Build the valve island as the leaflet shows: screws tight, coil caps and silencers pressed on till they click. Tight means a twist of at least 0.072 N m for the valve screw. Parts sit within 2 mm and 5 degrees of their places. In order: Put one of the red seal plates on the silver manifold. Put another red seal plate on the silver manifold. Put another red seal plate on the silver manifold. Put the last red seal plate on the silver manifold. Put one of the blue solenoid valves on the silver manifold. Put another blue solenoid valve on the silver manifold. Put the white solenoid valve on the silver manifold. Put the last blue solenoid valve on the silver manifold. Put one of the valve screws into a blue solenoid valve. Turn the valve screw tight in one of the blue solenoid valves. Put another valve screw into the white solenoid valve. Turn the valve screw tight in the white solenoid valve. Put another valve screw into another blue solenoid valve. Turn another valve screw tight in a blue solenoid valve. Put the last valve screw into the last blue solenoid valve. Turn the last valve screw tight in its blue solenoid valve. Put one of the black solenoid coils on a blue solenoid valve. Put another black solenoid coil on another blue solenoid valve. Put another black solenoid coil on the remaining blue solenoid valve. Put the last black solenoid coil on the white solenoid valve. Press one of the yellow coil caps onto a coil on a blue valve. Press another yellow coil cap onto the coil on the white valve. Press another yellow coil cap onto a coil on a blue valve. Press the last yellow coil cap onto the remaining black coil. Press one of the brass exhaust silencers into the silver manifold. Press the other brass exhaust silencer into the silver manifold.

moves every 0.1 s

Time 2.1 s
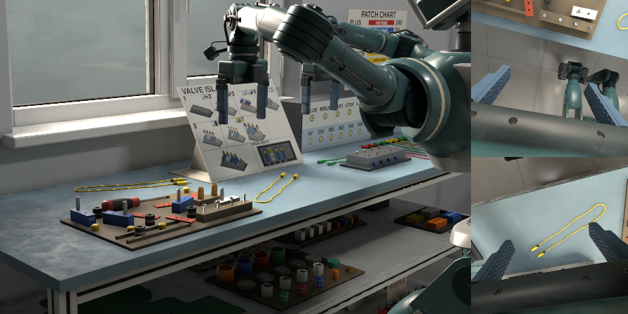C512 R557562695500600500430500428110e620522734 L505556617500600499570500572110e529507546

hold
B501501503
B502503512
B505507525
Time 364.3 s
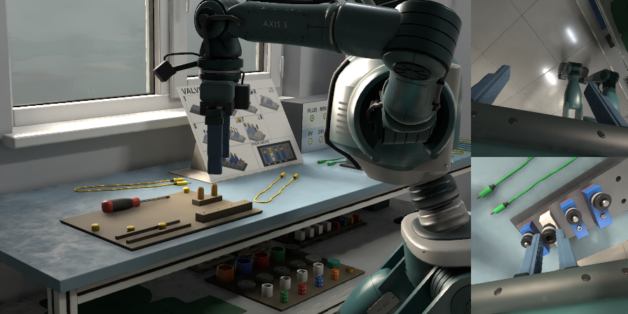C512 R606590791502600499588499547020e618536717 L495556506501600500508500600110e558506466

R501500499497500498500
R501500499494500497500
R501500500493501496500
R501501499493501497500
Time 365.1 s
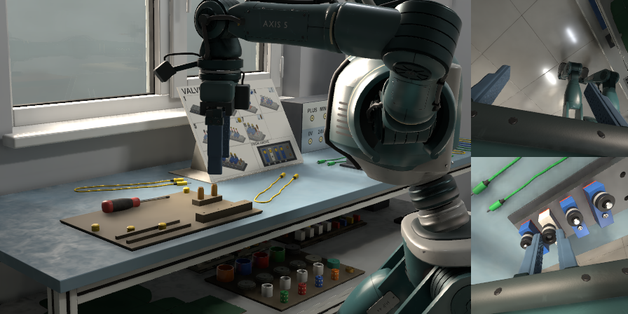C512 R606592791507599489588499547020e608537722 L495556506501600500508500600110e558506466

R501505499
R501505499
R501506499
R501505499
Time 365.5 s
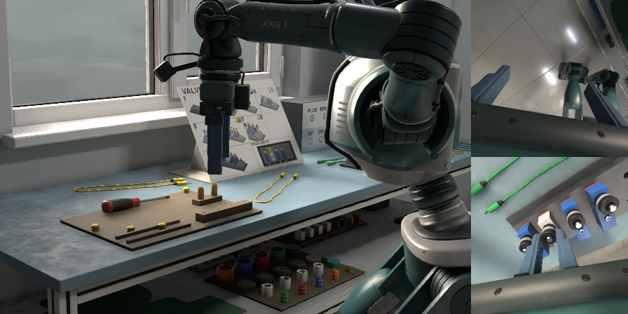C512 R606594791507599489588499547020e607538722 L495556506501600500508500600110e558506466

R501503499
hold
hold
R500500500500500500500
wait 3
R500500500500500500512
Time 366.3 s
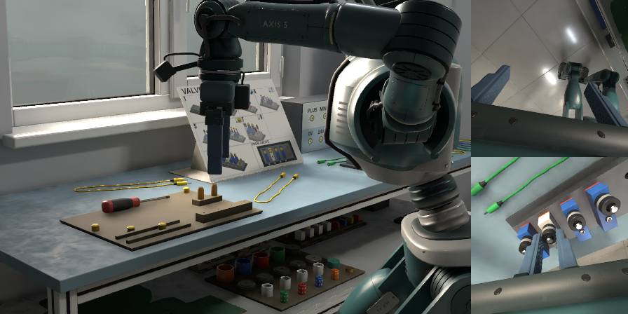C512 R606595791507599489588499547020e607538722 L495556506501600500508500600110e558506466

hold
hold
hold
R500499499
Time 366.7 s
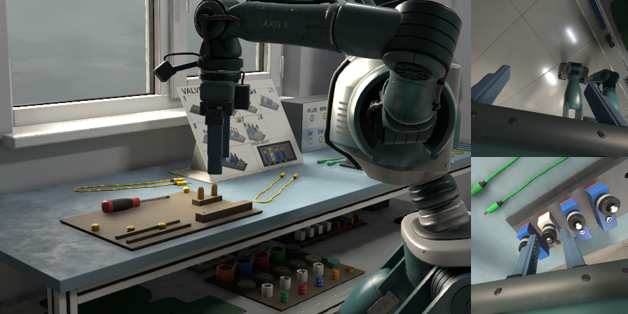C512 R606595791507599489588500547032e607538722 L495556506501600500508500600110e558506466

R496491495
R491480489500499500500
R483480479500498500500
R474486470500498501500
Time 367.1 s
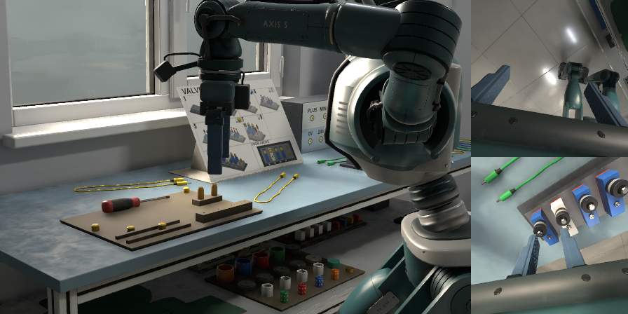C512 R600588784507599489587499549032e615534718 L495556506501600500508500600110e558506467

R469491464e529496482
R463495458500498501500e524501485
R458498453500498501500
R456499451500498501500
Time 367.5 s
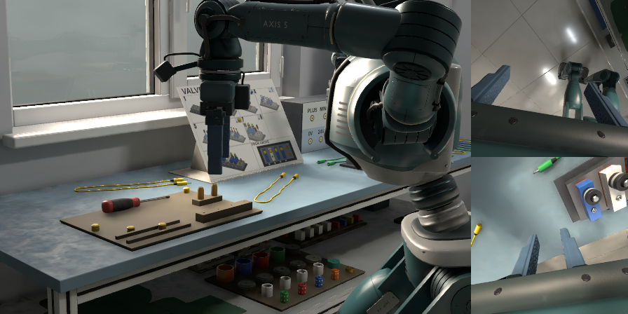C512 R586585767507599491586499551032e627533711 L495556506501600500508500600110e558506467

R455499449500498501500
R456500450499498502500e503503498
R456500450499497502500e497505503
R455500451500497501500e492504507
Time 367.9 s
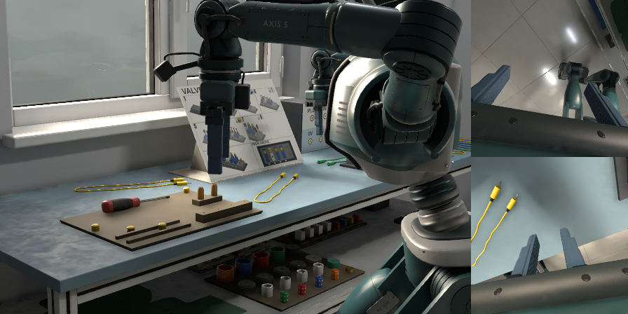C512 R567585744506600492584500554032e629533710 L495556506501600500508500600110e558506467

R455500451500498501497
R455499450500498502497
R455499450500498501500
R455500450500498501500e465507521
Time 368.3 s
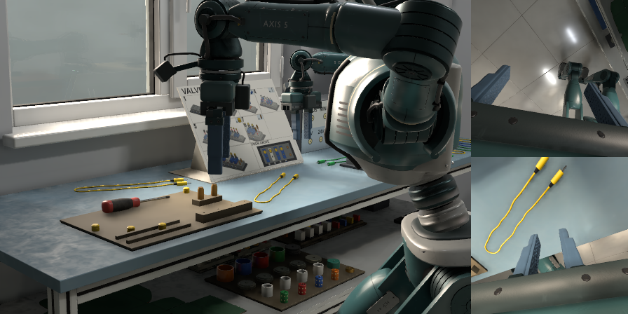C512 R546585719505600494582500557029e620533715 L495556506501600500508500600110e558506466

R455500449500497501500
R457499450500497501500
R457500448500498501500
R458500448500498501500
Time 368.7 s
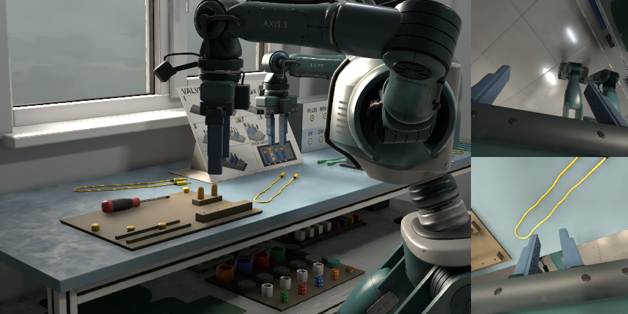C512 R527585696503600495580500560029e599536725 L495556506501600500508500600110e558506466

R458499448500498501500
R459499449501498501500
R459500447501497501500
R460500446501497501500
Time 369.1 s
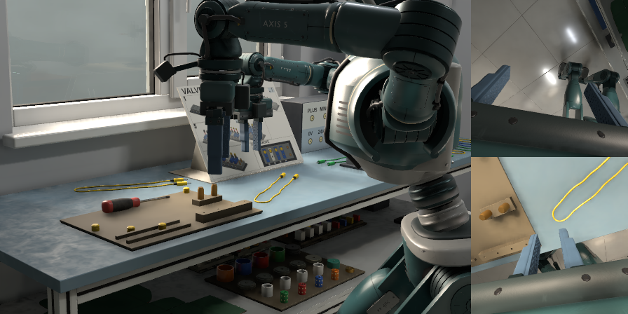C512 R510585673503600496577500563029e567542726 L495556506501600500508500600110e558506466

R461499447500498501500e428507478
R461499447500498501500e433503472
R461499447501497501500e437503465
R461500447501497501500e443501461
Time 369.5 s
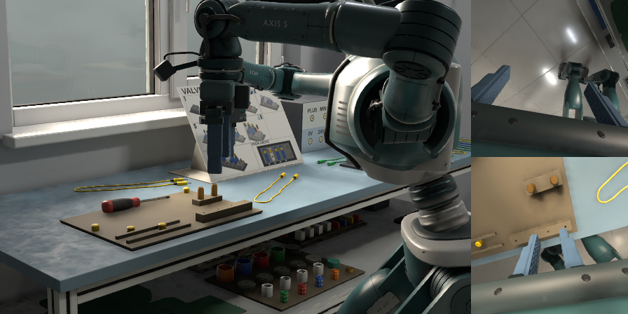C512 R495584652502600497575500566029e536544713 L495556506501600500508500600110e558506467

R461501446501498501500
R461500446501498502500
R460500447500497502500
R461503448500497501500
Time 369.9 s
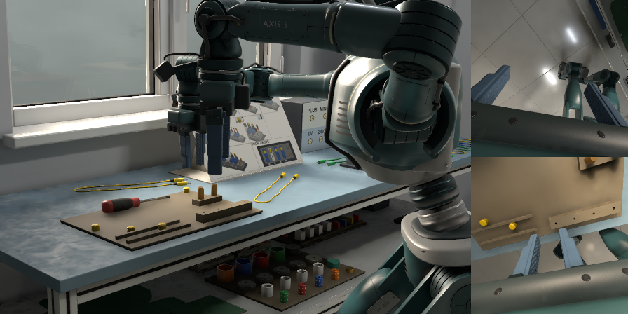C512 R476585625501600499572500569029e515544691 L495556506501600500508500600110e558506466

R462508450501498501500
R468521458501498502500
R475533468500498502500
R486537484
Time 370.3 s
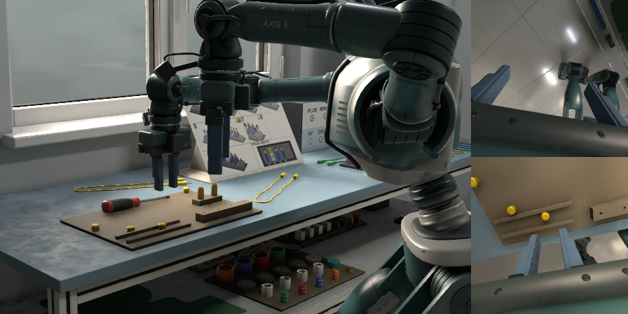C512 R464595607500600500571500571029e506546670 L495556506501600500508500600110e558506466

R495533496500499501500
R499519502
R499506502
hold
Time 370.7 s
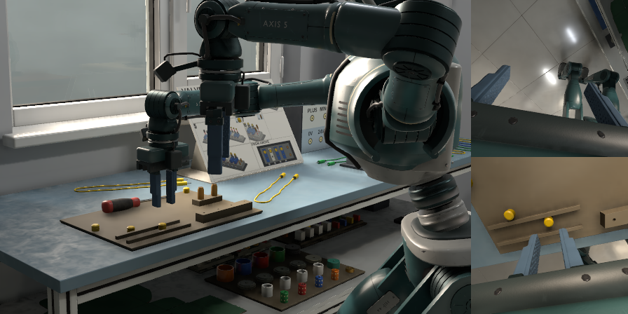C512 R463602607500600500570500571029e506550669 L495556506501600500508500600110e558506466

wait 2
R500501500
R500509500
R500518500
R500523501
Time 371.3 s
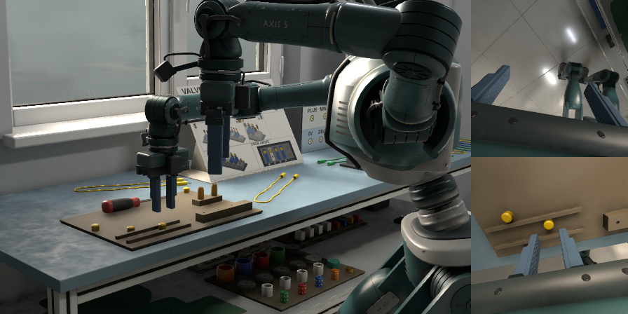C512 R463606607500600500570500571029e506552669 L495556506501600500508500600110e558506466

R499524500499500501500
R500519500
R500513501
R500506500
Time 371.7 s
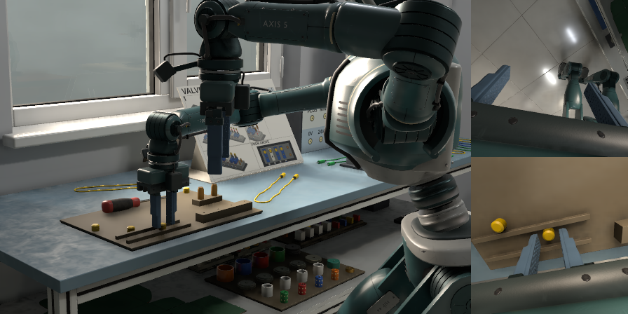C512 R463614607499600499570501571029e507556669 L495556506501600500508500600110e558506466

hold
hold
R500500500500500500471
hold
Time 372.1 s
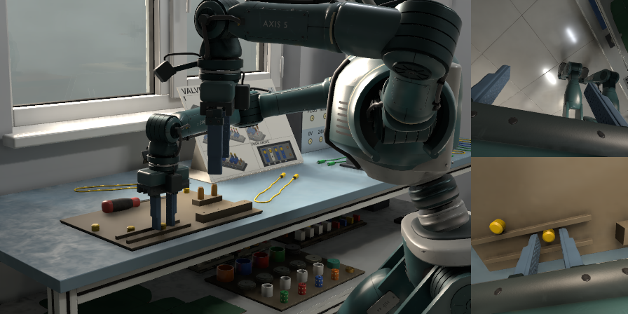C512 R463615607499600499570501571025e507556669 L495556506501600500508500600110e558506466

hold
hold
hold
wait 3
R500485500
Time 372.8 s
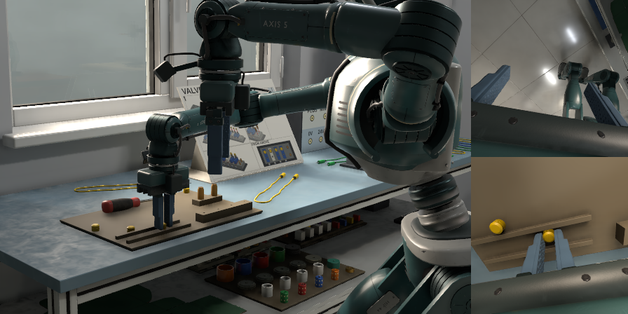C512 R463615607499600499570501571016e507556669 L495556506501600500508500600110e558506466

R500468500
R500452500
R502444502
R511448513
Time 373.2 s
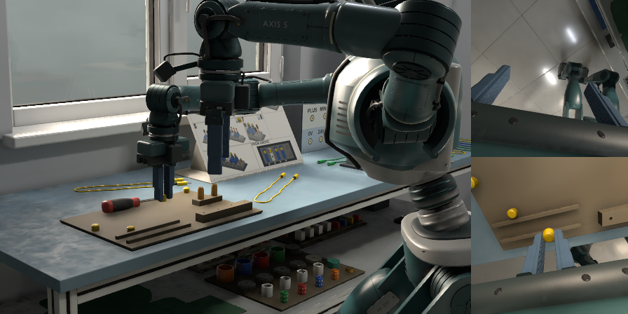C512 R463599607499600499570502571016e506547670 L495556506501600500508500600110e558506466

R522460527
R531476540500500499500
R538489548
R541498550
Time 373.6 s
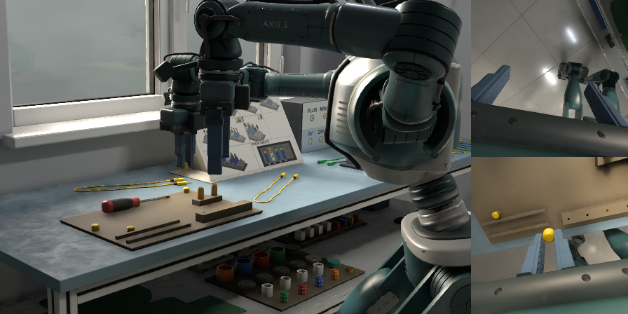C512 R476583624498600499570502571016e513543688 L495556506501600500508500600110e558506466

R541501551
R541501551
R541501551500499498500
R541502551
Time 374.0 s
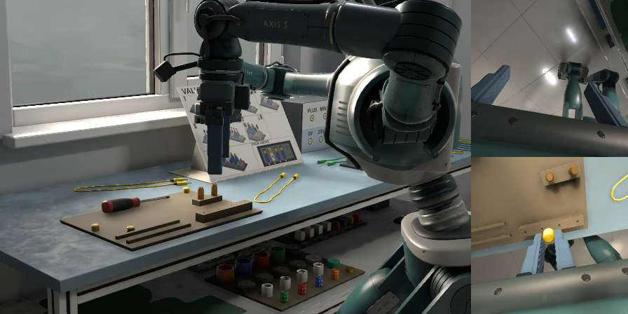C512 R493583647499600499570501572016e532544710 L495556506501600500508500600110e558506466

R541502551
R541502551
R541502550
R541501551
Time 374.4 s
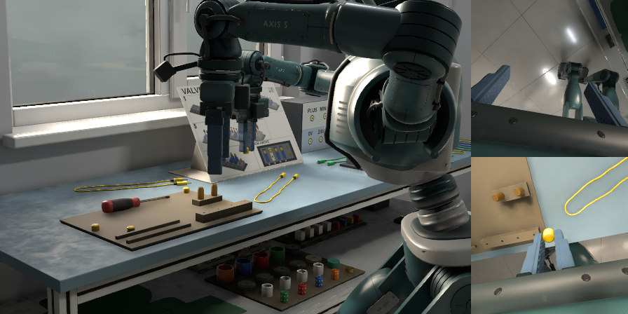C512 R511583669499600500569501572016e561542724 L495556506501600500508500600110e558506466

R541501552
R541501551
R541501550e576489492
R540501550e569492484
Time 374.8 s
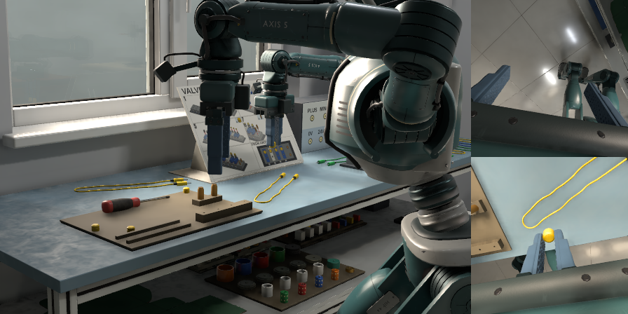C512 R529584692500600500569500572016e596537725 L495556506501600500508500600110e558506466

R540501551e565494479
R541500550e554495476
R541500550
R540501550500500500500
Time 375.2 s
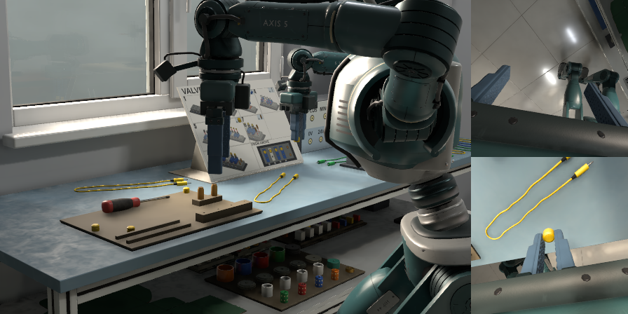C512 R544584712500600500569500572016e622534715 L495556506501600500508500600110e558506466

R540501551
R540501550e522501482
R541501550e516503486
R541501550e511502490
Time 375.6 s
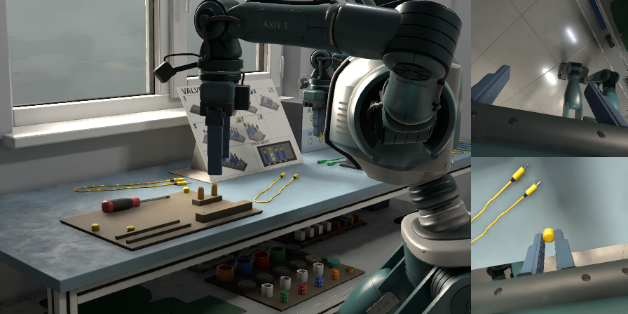C512 R564584737500600499569500572016e633534707 L495557506501600500508500600110e558506466

R540501550e505499495
R540501551501500499500e501500499
R540501551e496501504
R539502550
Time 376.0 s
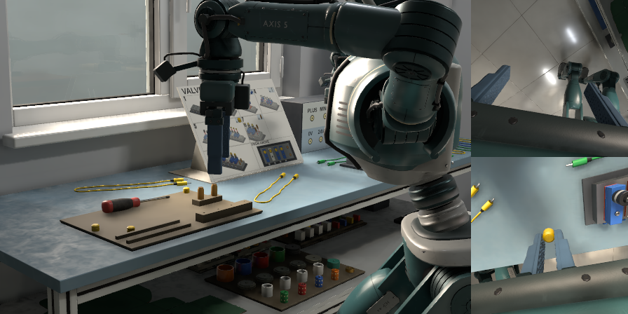C512 R582584760501600499570500572016e634535706 L495556506501600500508500600110e558506466

R538503549
R533506544
R527509536
R517510523
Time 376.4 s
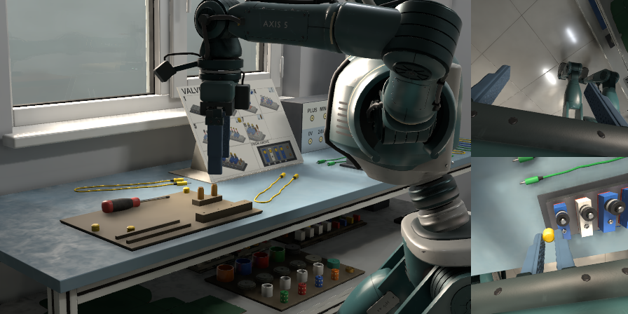C512 R598587779501600499570500572016e628534711 L495556506501600500508500600110e558506466

R507509512502499499500
R501505505
hold
hold
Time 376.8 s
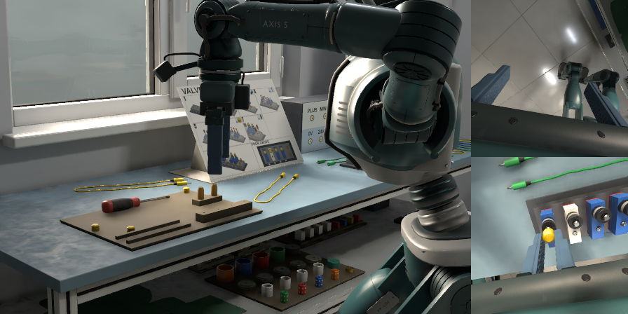C512 R600589782502600501569498572016e626535712 L495556506501600500508500600110e558506466

hold
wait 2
R499501500
hold
R499500501
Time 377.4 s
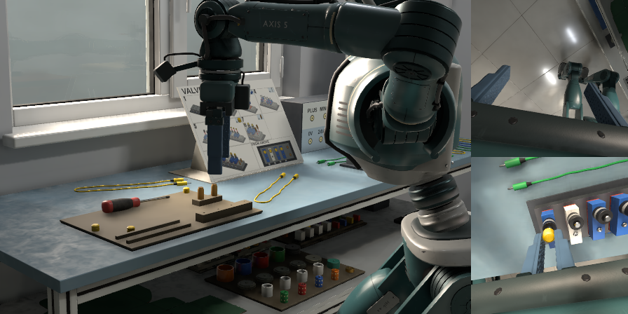C512 R599589782502600501569498572016e626535712 L495556506501600500508500600110e558506466

hold
hold
hold
R500502499500501501500
R501504499501501502500
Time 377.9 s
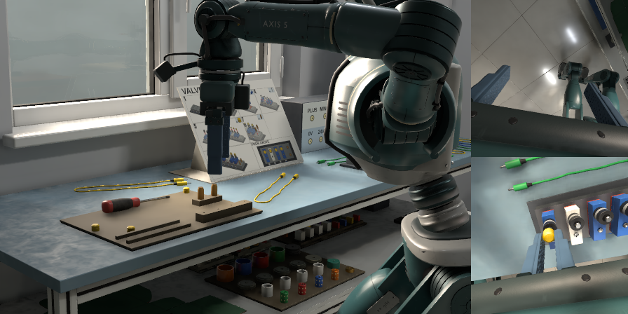C512 R599590782501600501570499572016e626535712 L495556506501600500508500600110e558506466

R501505500
R500505500e501507500
R499505500e500505500
R500506500e500501499
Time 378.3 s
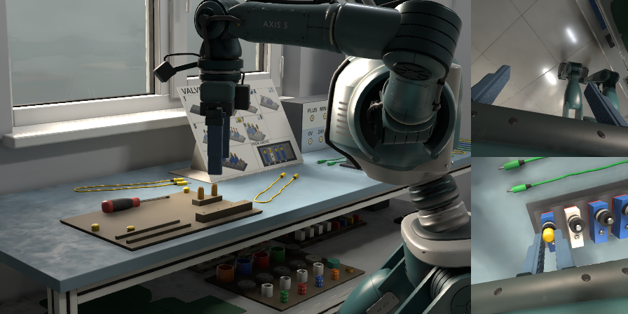C512 R599592783500600502570499572016e627537711 L495557506501600500508500600110e558506466

R500506499e500503500
R500507499
R500509499
R500510499
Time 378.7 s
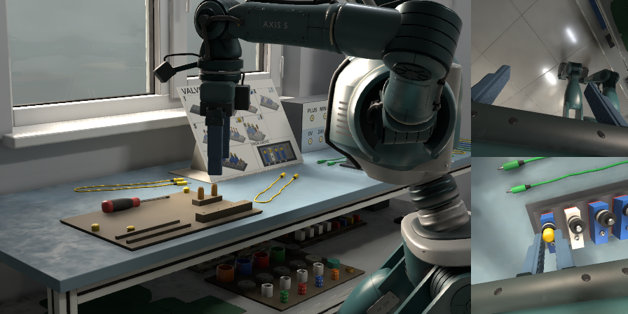C512 R599592783499600503570498572016e627538711 L495557506501600500508500600110e558506466

R500510499
hold
R500508499
R500506499
R500503499
R500501499
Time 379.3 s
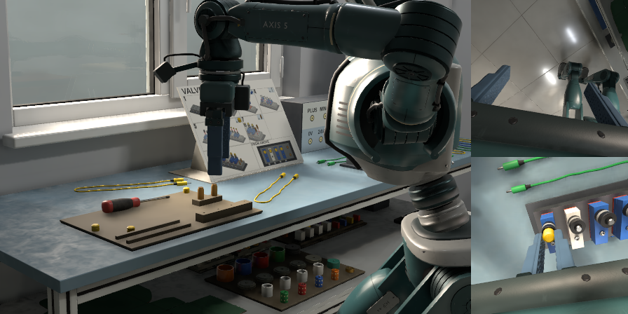C512 R599592783500600502570499572016e627538711 L495557506501600500508500600110e558506466

R500500499
hold
hold
R500500499500500500511
hold
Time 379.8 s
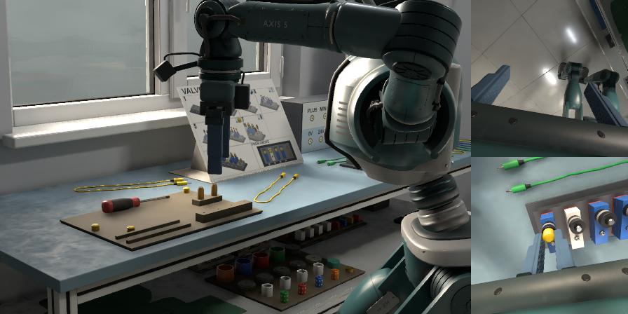C512 R599592783500600502570499572016e627537711 L495556506501600500508500600110e558506466

hold
hold
R499497498
R494488493
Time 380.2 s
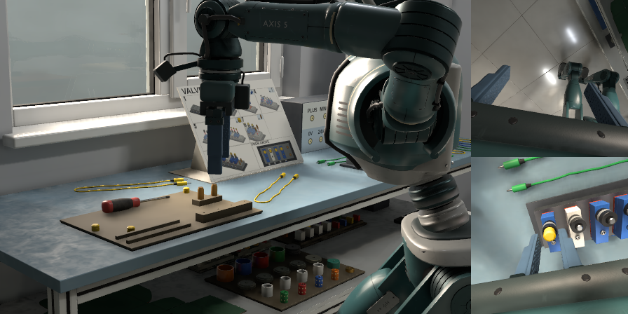C512 R599592782500600502570499572027e627537711 L495556506501600500508500600110e558506466

R486480485
R473481471
R464487460499500500500e513497488
R459493454e510501491
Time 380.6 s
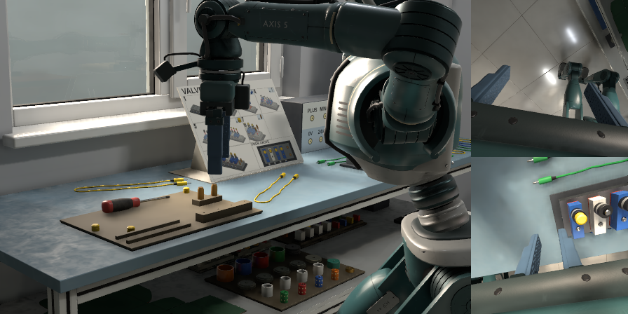C512 R591585772500600502570498572027e632534707 L495556506501600500508500600110e558506466

R458497453e507502494
R457499452
R457500451
R457500452
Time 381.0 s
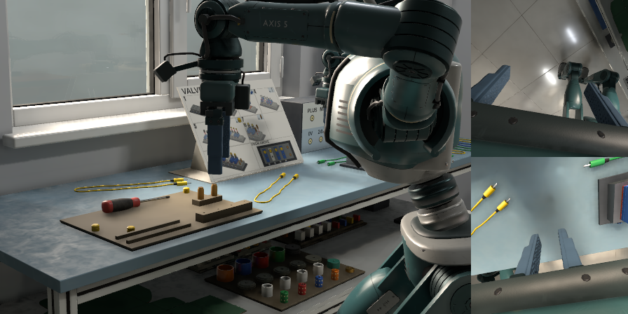C512 R570584748500600502570498572027e633534706 L495556506501600500508500600110e558506466

R457499453e487501511
R457499453e482505515
R457500452
R457499452
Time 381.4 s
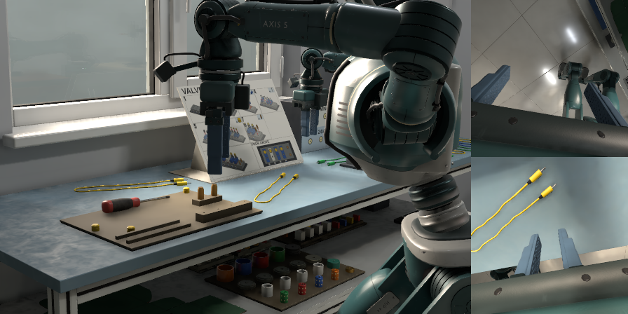C512 R552584727500600502570499572027e626534712 L495556506501600500508500600110e558506467

R456500451
R457500452498500500500
R458500453
R457499452
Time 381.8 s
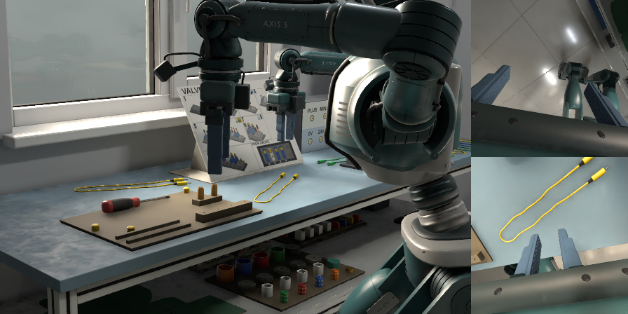C512 R533584705500600501570500572027e606535722 L495556506501600500508500600110e558506467

R457499452500500500500
R457500452
R458500453
R458500453e428510495
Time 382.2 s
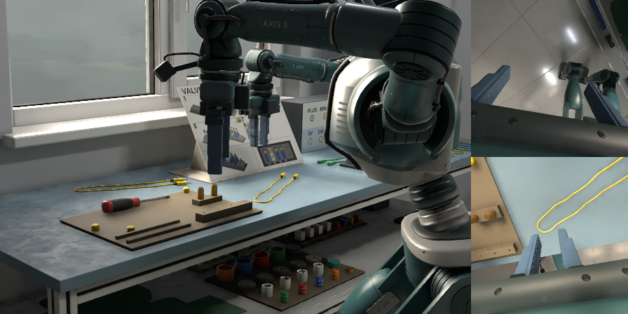C512 R515583684500600501570500572027e575541727 L495556506501600500508500600110e558506467

R457499452500500500503e429508488
R458499452e431505480
R458500452
R458499452
